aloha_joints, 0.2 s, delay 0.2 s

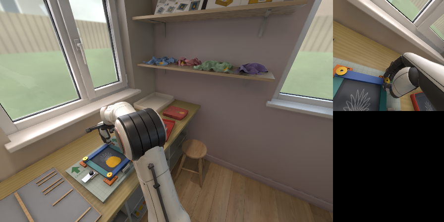R joints 8 21 94 1 33 -22, 743 -55 865, 0 1 -100, 100 -2 0, 16, tips 21 48 176, 33 86 178, 9 86 177, -14 61 79, -31 60 72. Torso joints 359. Base. Camera 9 94 1452, 64 -59 -49, -68 -73 0
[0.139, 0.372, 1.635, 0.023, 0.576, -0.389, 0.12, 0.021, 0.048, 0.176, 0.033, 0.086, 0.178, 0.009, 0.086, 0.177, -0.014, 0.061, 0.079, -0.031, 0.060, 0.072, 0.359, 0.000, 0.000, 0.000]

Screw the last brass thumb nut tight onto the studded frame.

[0.045, 0.363, 1.644, -0.547, 0.633, 0.431, 0.01, 0.023, 0.063, 0.172, 0.032, 0.078, 0.175, 0.008, 0.080, 0.174, -0.014, 0.062, 0.079, -0.031, 0.060, 0.072, 0.359, 0.000, 0.000, 0.000]
